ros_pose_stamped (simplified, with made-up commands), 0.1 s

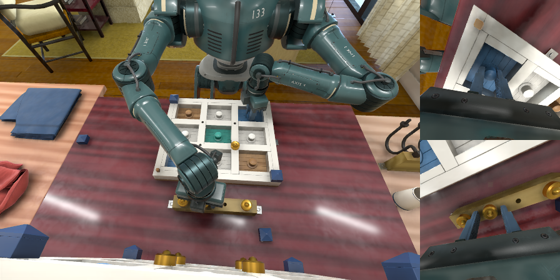R 596 -70 59, 0 0 -100, 14 99 0, 45. L 250 80 39, 0 0 -100, 96 29 0, 22. Base. Camera 732 -32 599, -54 -5 -84, -7 100 -2
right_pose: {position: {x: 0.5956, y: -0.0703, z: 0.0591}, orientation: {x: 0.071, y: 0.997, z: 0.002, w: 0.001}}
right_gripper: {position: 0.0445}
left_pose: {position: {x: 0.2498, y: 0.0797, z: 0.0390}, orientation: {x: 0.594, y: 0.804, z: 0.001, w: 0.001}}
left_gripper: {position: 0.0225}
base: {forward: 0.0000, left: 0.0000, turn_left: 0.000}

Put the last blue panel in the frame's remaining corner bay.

right_pose: {position: {x: 0.5956, y: -0.0703, z: 0.0592}, orientation: {x: 0.071, y: 0.997, z: 0.002, w: 0.001}}
left_pose: {position: {x: 0.2499, y: 0.0797, z: 0.0359}, orientation: {x: 0.594, y: 0.804, z: -0.002, w: -0.002}}
left_gripper: {position: 0.0000}
base: {forward: -0.0001, left: 0.0000, turn_left: 0.000}
